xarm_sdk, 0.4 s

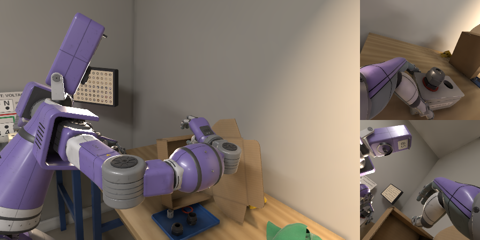R 409 -331 320, 26 83 -50, 5 51 86, 40, tips 15 20 124, 24 75 125, 6 74 125, -10 40 66. L 365 168 46, -17 -82 -54, -98 21 0, 94, tips 15 8 124, 24 -101 126, 6 -101 125, -10 -40 66. Base. Camera -155 -968 626, 61 74 -29, 78 -62 6
right.set_servo_cartesian([408.8, -330.7, 320.5, 120.2, 5.0, 165.6])
right.set_gripper_position(352)
right.move_thumb(14.8, 19.6, 124.1)
right.move_index(23.6, 74.7, 125.1)
right.move_middle(5.8, 74.0, 125.3)
right.move_ring(-9.9, 40.2, 65.9)
left.set_servo_cartesian([365.0, 168.1, 45.8, -179.6, -57.2, -102.2])
left.set_gripper_position(829)
left.move_thumb(14.9, 7.5, 124.4)
left.move_index(23.9, -100.8, 125.6)
left.move_middle(6.5, -101.5, 125.1)
left.move_ring(-9.9, -40.4, 66.1)
base.move(0.0, 0.0, 0.0)

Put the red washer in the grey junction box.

right.set_servo_cartesian([408.7, -332.5, 322.3, 119.0, 0.9, 165.2])
right.set_gripper_position(353)
right.move_thumb(15.0, 20.1, 124.3)
right.move_index(23.7, 74.2, 125.2)
right.move_middle(5.8, 74.1, 125.3)
right.move_ring(-9.9, 40.2, 65.3)
left.set_servo_cartesian([365.0, 168.1, 45.7, -179.6, -57.2, -102.2])
left.set_gripper_position(831)
left.move_thumb(14.8, 7.6, 124.3)
left.move_index(23.9, -100.9, 125.6)
left.move_middle(6.4, -101.9, 125.0)
left.move_ring(-9.9, -40.4, 65.6)
base.move(-0.2, -0.1, 0.0)
